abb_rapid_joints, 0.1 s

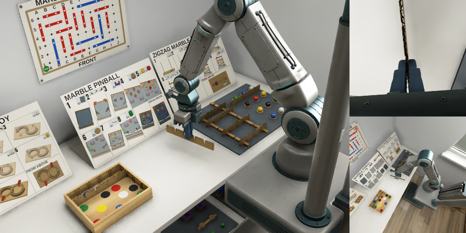R joints -8 34 3 122 -3 24 1, 474 74 867, 0 1 -100, 20 -98 -1, 3. Torso joints 552. Base. Camera -375 842 1741, 63 -53 -57, -67 -74 -6
MoveAbsJ [-7.7,34.3,2.7,121.9,-2.8,24.0,0.7], vmax, fine, tool0;
g_MoveTo 3.1;
Set_torso [552.4];
Set_base [0.0,0.0,0.0];

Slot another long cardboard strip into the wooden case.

MoveAbsJ [-11.7,35.3,4.4,119.7,-5.3,25.0,-1.0], vmax, fine, tool0;
g_MoveTo 0.3;
